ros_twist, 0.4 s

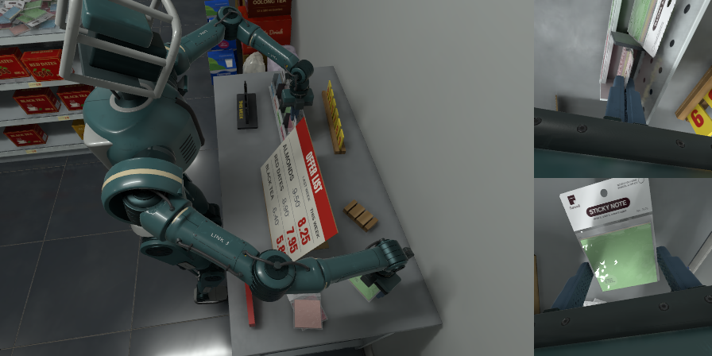R 587 -384 76, 1 0 -100, 50 -87 0, 82. L 489 257 128, -7 0 -100, 100 1 -7, 1. Base. Camera 259 -604 993, 8 56 -82, 99 -14 0

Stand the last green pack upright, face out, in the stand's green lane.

right_twist: {linear: {x: 0.000, y: 0.000, z: 0.003}, angular: {x: 0.00, y: 0.00, z: 0.00}}
right_gripper: {position: 0.068}
left_twist: {linear: {x: 0.000, y: 0.000, z: 0.000}, angular: {x: 0.00, y: 0.00, z: 0.00}}
left_gripper: {position: 0.014}
cmd_vel: {linear: {x: 0.000, y: 0.000}, angular: {z: 0.000}}
